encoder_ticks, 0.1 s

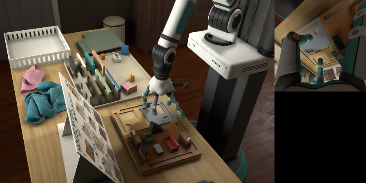R joints -21 25 127 2 29 14, 441 153 103, -2 1 -100, 100 9 -1, 77, tips 0 -47 147, 113 -37 129, 27 38 146, -27 38 146, -111 -36 131. Torso joints 683. Base. Camera 920 954 867, -34 -73 -60, -92 40 3
1808,2334,3488,2075,2375,2206,77,0,-47,147,113,-37,129,27,38,146,-27,38,146,-111,-36,131,683,0,0,2048

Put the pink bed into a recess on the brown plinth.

1900,2315,3523,2062,2378,2097,97,0,-59,147,113,-37,129,34,47,146,-34,47,146,-114,-37,128,683,0,0,2048
